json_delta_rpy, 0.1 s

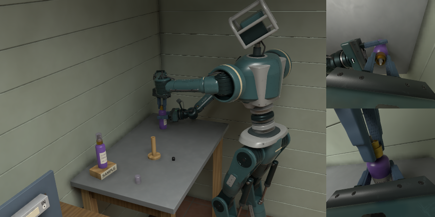R 581 184 87, 81 57 -13, 58 -82 0, 47. L 568 175 143, 1 0 -100, 98 18 1, 29. Base. Camera -864 1389 900, 70 -60 -38, -66 -75 -5

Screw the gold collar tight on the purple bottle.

{"right": {"grip": 0.36}, "left": {"position": {"x": 0.4, "y": 0.1, "z": -0.1}, "rotation": {"roll": -0.2, "pitch": -0.1, "yaw": -13.0}, "grip": 0.18}}
